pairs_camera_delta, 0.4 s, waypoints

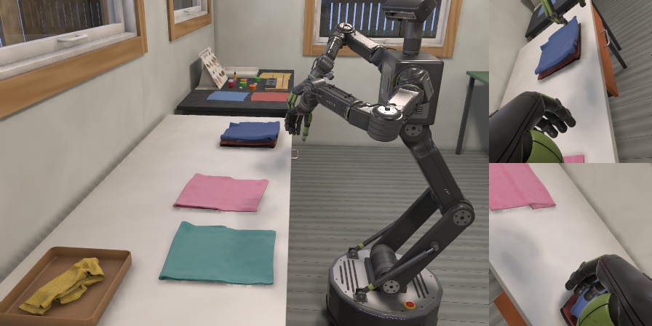R 251 -239 1954, -2 91 42, -97 9 -25, 51, tips 15 14 124, 21 79 125, 4 79 125, -13 80 121, -28 82 109. L 212 -108 1651, -7 93 35, 29 36 -89, 50, tips 15 -14 124, 21 -79 125, 4 -80 125, -12 -79 122, -27 -82 109. Base. Camera 1534, 0 -93 -38

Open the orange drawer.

R: position x=+0 y=+0 z=+0 rotation rx=+0.2 ry=+0.2 rz=-0.3 grip=+1 thumb thumb_x=+0 thumb_y=-1 thumb_z=-1 index index_x=+0 index_y=+1 index_z=+0 middle middle_x=+0 middle_y=+0 middle_z=+0 little little_x=+0 little_y=+0 little_z=+0 | L: position x=-1 y=+0 z=+0 rotation rx=+0.1 ry=+0.2 rz=+0.2 grip=-1 thumb thumb_x=+0 thumb_y=+0 thumb_z=+0 index index_x=+0 index_y=+0 index_z=+0 middle middle_x=+0 middle_y=+0 middle_z=+0 ring ring_x=+0 ring_y=+0 ring_z=+0 little little_x=+0 little_y=+0 little_z=+0 | base forward=-60 left=-67 turn_left=+0.0
